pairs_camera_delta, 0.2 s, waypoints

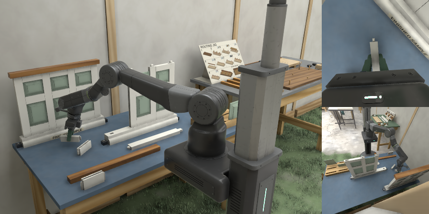R -486 164 1697, -26 89 37, 5 -37 93, 19. Base. Camera 821, 0 -93 -37

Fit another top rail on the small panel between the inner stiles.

position x=+74 y=-73 z=-22 rotation rx=-0.3 ry=+16.5 rz=+6.9 grip=-19 | base forward=+0 left=+0 turn_left=+0.0
